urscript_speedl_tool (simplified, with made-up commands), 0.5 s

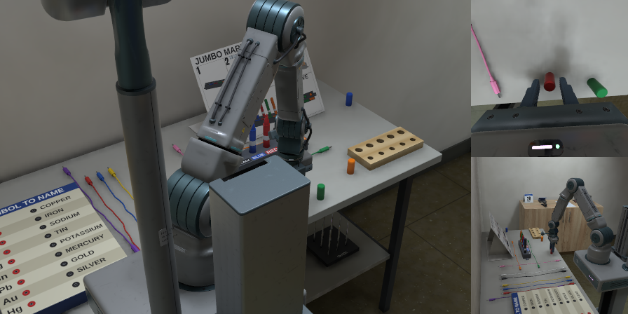R 119 1015 1261, 0 100 -1, 84 1 54, 37. Base. Camera 1055, -1 58 82, 100 2 0

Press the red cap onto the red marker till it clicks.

speedl(in_tool([0.000, 0.000, 0.020, 0.00, 0.00, 0.01]), a=5)
rq_move(169)
set_base([0.000, 0.000, 0.000])
